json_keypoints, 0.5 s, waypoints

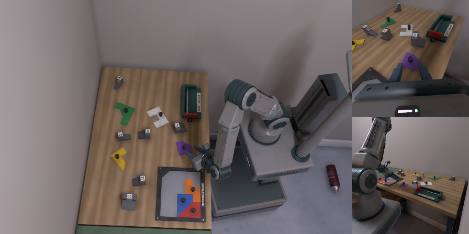R 444 58 72, 31 -73 -60, -92 -40 1, 42. Base. Camera 767 687 1581, -16 -47 -87, -98 19 8
{"arm": {"points": [406.8, 145.7, 144.2, 473.1, 70.2, 71.5, 415.9, 45.2, 72.1]}, "base": [0.0, 0.0, 0.000]}

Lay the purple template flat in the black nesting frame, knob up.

{"arm": {"points": [422.2, 107.7, 101.2, 489.3, 33.1, 28.4, 432.4, 7.4, 29.1]}}
